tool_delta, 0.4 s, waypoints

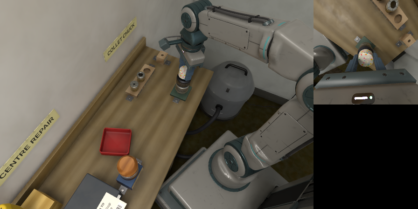R 118 573 495, 0 100 1, -33 -1 94, 43. Camera 695, 3 85 53, 100 -3 0

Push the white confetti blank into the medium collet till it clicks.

R500500500500500500536
